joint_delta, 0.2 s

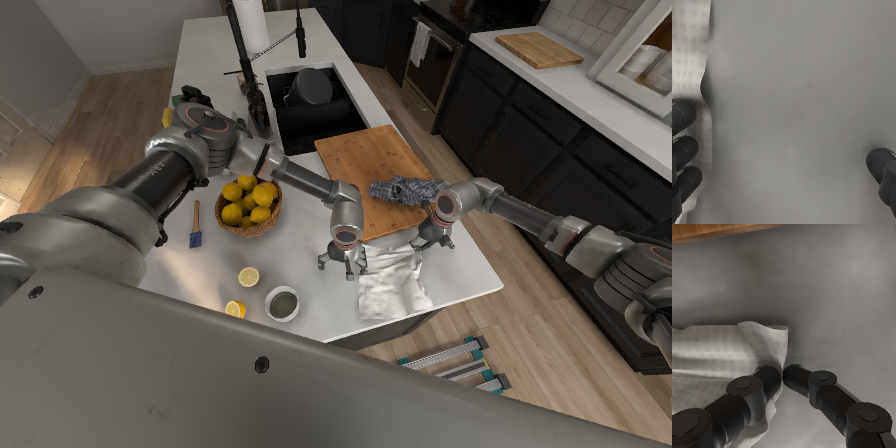R joints 61 29 -86 73 -106 72 -76, 553 -149 27, -4 7 -100, 50 -86 -8, 0, tips 0 -11 146, 23 95 135, 0 7 148, -23 99 133. L joints 78 19 -119 92 -104 60 -171, 431 83 19, -1 3 -100, -33 94 3, 107, tips 0 63 145, 23 -62 146, 0 -62 146, -23 -61 146. Torso joints 918. Base. Head 15 56. Camera 117 18 722, 54 14 -83, 26 -97 0

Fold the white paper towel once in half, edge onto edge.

R500499500498501500498501t500505498i500500500m500493497r500500500 L497491497490503510501498t500500500i500502501m500503501r500502501 B500500500
